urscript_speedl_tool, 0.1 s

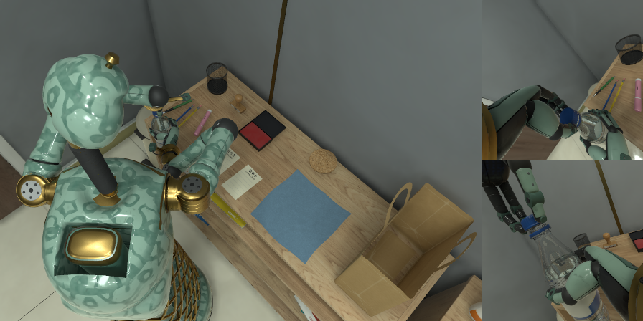R -245 1091 737, -73 26 64, 66 0 75, 41, tips 13 13 104, 18 66 105, 4 67 105. L -233 989 724, 0 100 0, 54 0 -84, 24, tips 13 -20 105, 18 -57 106, 3 -55 105. Camera 1242, 2 87 49, 100 -3 0

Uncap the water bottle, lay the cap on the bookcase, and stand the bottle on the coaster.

speedl(in_tool([0.001, -0.003, 0.006, 0.00, 0.00, 0.00]), a=5) # right
rq_move(171) # right
set_thumb([0.000, 0.000, 0.000]) # right
set_index([0.000, 0.000, 0.000]) # right
set_middle([0.000, 0.000, 0.000]) # right
speedl(in_tool([-0.005, -0.003, -0.012, 0.00, 0.00, 0.00]), a=5) # left
rq_move(228) # left
set_thumb([0.000, 0.000, 0.000]) # left
set_index([0.000, 0.000, 0.000]) # left
set_middle([0.000, 0.000, 0.000]) # left
